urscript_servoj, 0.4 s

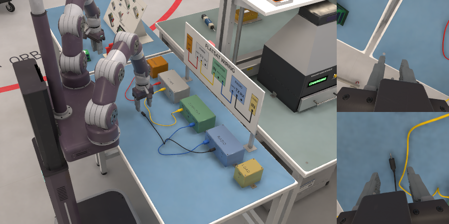R joints -45 38 29 87 0 25 -54, 350 99 65, 0 1 -100, 99 14 0, 56. L joints 58 19 25 100 0 36 -35, 259 510 181, 0 0 -100, 39 -92 0, 32. Torso joints 789. Base. Camera -204 -1270 1349, 34 66 -67, 90 -44 1
servoj([-0.7783, 0.6640, 0.5041, 1.5271, 0.0083, 0.4377, -0.9417]) # right
rq_move(104) # right
servoj([1.0147, 0.3322, 0.4319, 1.7415, 0.0016, 0.6338, -0.6167]) # left
rq_move(169) # left
set_torso([0.789])
set_base([0.000, 0.000, 0.0000])

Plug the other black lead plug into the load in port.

servoj([-0.7765, 0.7320, 0.5190, 1.4869, 0.0090, 0.3965, -0.9442]) # right
rq_move(169) # right
set_base([0.000, 0.000, 0.0003])
